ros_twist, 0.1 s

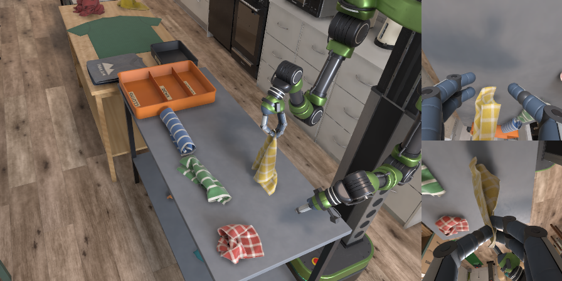R 477 -52 262, 0 37 -93, -99 11 5, 0, tips 0 -3 141, 12 4 143, -12 6 144. L 461 188 102, 1 -50 -87, 99 10 -4, 46, tips 0 32 146, 12 -31 147, -12 -31 146. Base. Camera 1146 742 1083, -34 -67 -65, -91 41 5

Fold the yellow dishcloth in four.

right_twist: {linear: {x: 0.000, y: 0.000, z: 0.000}, angular: {x: 0.00, y: 0.00, z: 0.00}}
right_gripper: {position: 0.000}
right_thumb: {thumb_x: 0.000, thumb_y: 0.000, thumb_z: 0.000}
right_index: {index_x: 0.000, index_y: 0.000, index_z: 0.000}
right_middle: {middle_x: 0.000, middle_y: 0.000, middle_z: 0.000}
left_twist: {linear: {x: 0.000, y: 0.000, z: 0.000}, angular: {x: 0.00, y: 0.00, z: 0.00}}
left_gripper: {position: 0.046}
left_thumb: {thumb_x: 0.000, thumb_y: 0.000, thumb_z: 0.000}
left_index: {index_x: 0.000, index_y: 0.000, index_z: 0.000}
left_middle: {middle_x: 0.000, middle_y: 0.000, middle_z: 0.000}
cmd_vel: {linear: {x: 0.000, y: 0.000}, angular: {z: 0.00}}
